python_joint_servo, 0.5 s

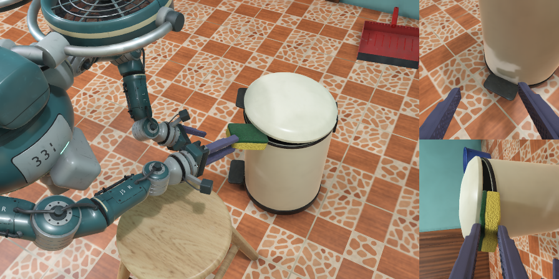R joints 61 -21 -103 52 -14 -8 -2, 340 312 386, 32 89 -32, -16 -28 -95, 23. L joints -23 57 -40 108 -24 -72 -53, 200 413 197, 45 59 -68, 80 -59 2, 80. Torso joints 25. Camera 664 -245 1183, -36 53 -77, 87 49 -7
right.servo_j([1.057, -0.362, -1.793, 0.900, -0.239, -0.139, -0.031])
right.gripper.move(0.023)
left.servo_j([-0.409, 0.998, -0.693, 1.877, -0.427, -1.255, -0.933])
left.gripper.move(0.080)
torso.move(0.025)

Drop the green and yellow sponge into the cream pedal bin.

right.servo_j([1.056, -0.368, -1.792, 0.890, -0.240, -0.135, -0.031])
left.servo_j([-0.512, 1.022, -0.754, 2.182, -0.872, -1.601, -0.973])
